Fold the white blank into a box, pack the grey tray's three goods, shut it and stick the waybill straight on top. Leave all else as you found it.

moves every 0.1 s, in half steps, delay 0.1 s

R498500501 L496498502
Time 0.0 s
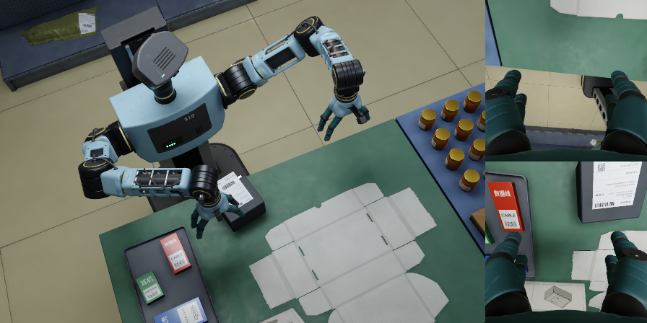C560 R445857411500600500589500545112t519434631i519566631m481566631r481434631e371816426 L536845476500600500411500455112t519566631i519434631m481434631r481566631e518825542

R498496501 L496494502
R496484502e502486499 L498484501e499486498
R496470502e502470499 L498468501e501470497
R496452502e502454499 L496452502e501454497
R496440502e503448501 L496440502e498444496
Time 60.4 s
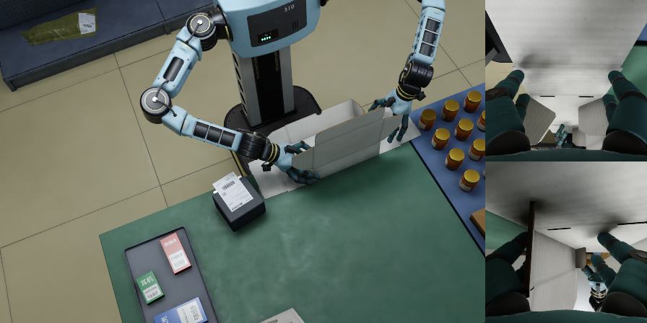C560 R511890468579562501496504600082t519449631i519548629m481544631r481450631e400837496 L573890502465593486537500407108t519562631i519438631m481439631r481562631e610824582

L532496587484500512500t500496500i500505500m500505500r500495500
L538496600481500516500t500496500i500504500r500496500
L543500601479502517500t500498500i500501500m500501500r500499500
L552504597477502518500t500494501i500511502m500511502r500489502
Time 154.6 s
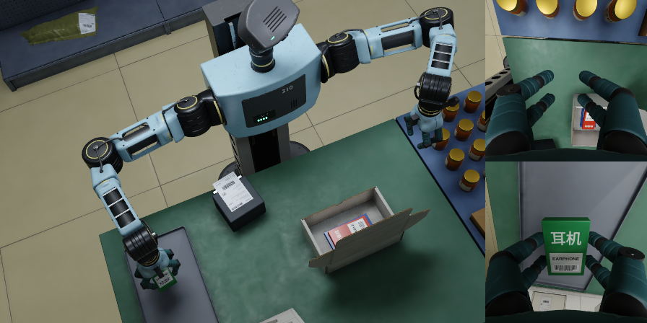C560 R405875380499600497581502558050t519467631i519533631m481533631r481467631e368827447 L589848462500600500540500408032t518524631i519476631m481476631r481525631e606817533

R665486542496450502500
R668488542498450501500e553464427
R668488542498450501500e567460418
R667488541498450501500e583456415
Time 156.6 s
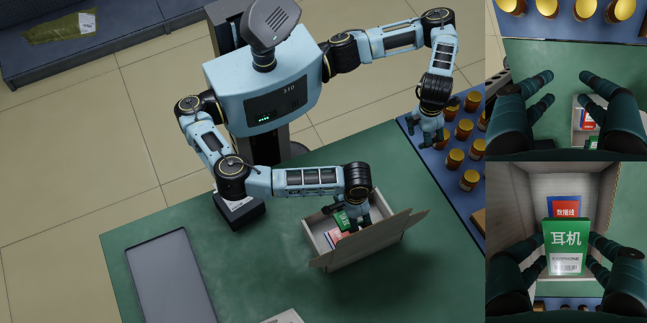C560 R537864411498600500461499592050t519467631i519533631m481533631r481467631e461811419 L590848463500600500540500408032t518524631i519476631m481476631r481525631e606817533

hold
hold
R500536500
R498570501
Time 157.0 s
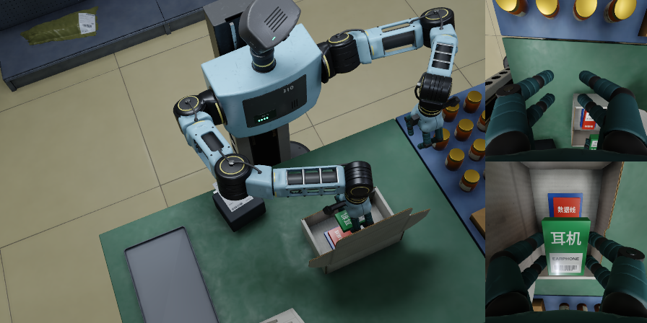C560 R538865411499600500461500592050t519467631i519533631m481533631r481467631e462811419 L589848462500600500540500408032t518524631i519476631m481476631r481525631e606817533

R496594500
R496594500
R496578502
R499558503
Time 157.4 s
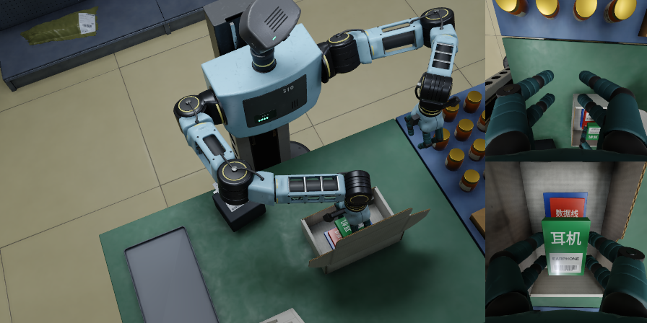C560 R538876411499600500461500592050t519467631i519533631m481533631r481467631e462817418 L589848463500600500540500408032t518524631i519476631m481476631r481525631e606817533

R498534501
hold
hold
R496500502
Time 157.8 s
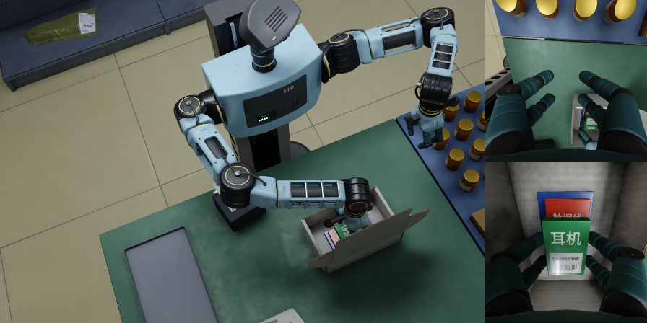C560 R538886411500600500461500592050t519467631i519533631m481533631r481467631e462821417 L589848463500600500540500408032t518524631i519476631m481476631r481525631e606817533

hold
hold
R496496502t500504499i500494499m500494499r500506499
R498490501t500499500i500499500m500499500r500499500
R498464501t500498500i500502500m500502500r500498500
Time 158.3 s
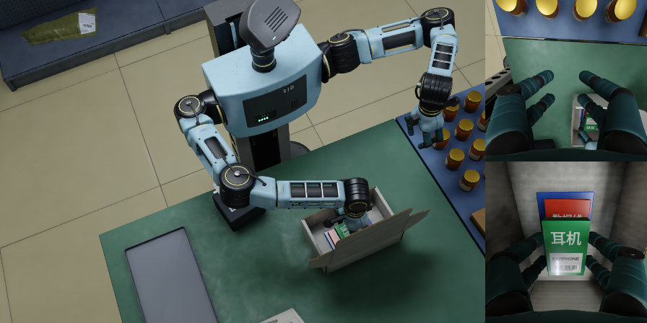C560 R538886411500600500461500592050t519467631i519533631m481533631r481467631e462821417 L589848463500600500540500408032t518524631i519476631m481476631r481525631e606817533

R498432501t500496500i500504500m500504500r500496500
R496396502t500493500i500508500m500508500r500493500
R496378502t500493500m500508500
R497404504t500496500i500505500m500505500
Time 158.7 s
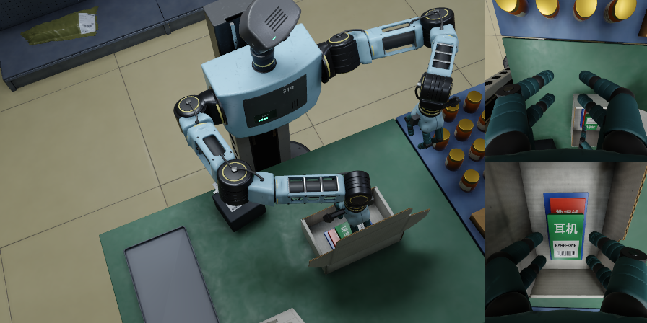C560 R538876411500600500461500592058t519463631i519537631m481536631r481463631e461817418 L589848462500600500540500408032t518524631i519476631m481476631r481525631e606817533

Rr500498500
hold
hold
hold
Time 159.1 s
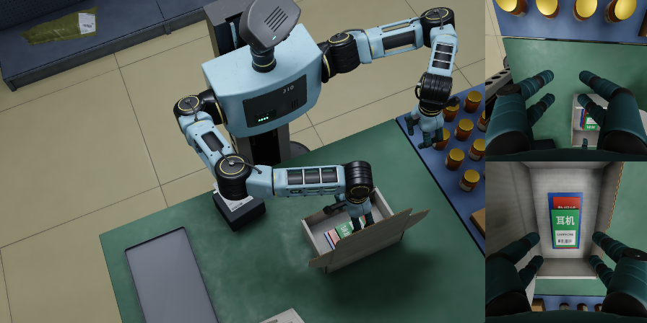C560 R538865411500600500461500592066t519459631i519541631m481541631r481459631e461812419 L589848463500600500540500408032t518524631i519476631m481476631r481525631e606817533

hold
hold
hold
R496498500
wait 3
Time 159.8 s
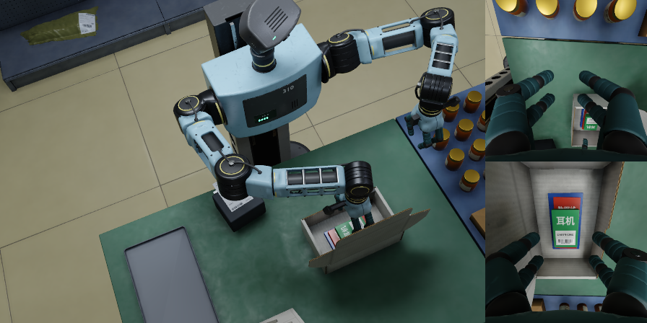C560 R538864411500600500461500592066t519459631i519541631m481541631r481459631e461811419 L589848463500600500540500408032t518524631i519476631m481476631r481525631e606817533

hold
B496503500
B486510499
B474519498
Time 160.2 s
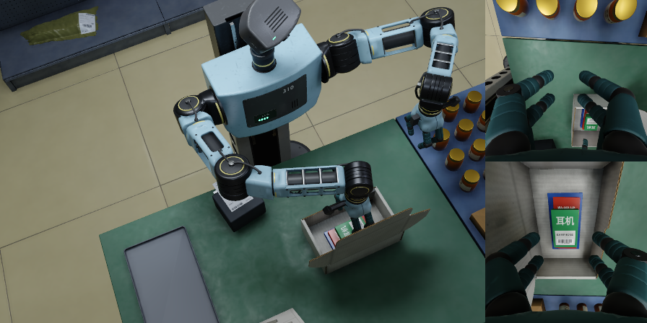C560 R538865411500600500461500592066t519459631i519541631m481541631r481459631e461811419 L589848463500600500540500408032t518524631i519476631m481476631r481525631e606817534

B465525498
B462527498
B466524498
B476517499
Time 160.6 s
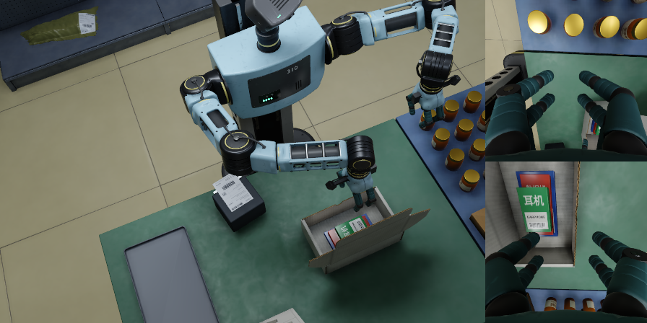C560 R541864431500600499461501592067t519459631i519541631m481541631r481459631e464811436 L593848482500600499539499408032t518524631i519476631m481476631r481525631e609817550

B490507500
R493504490502502499500
hold
hold
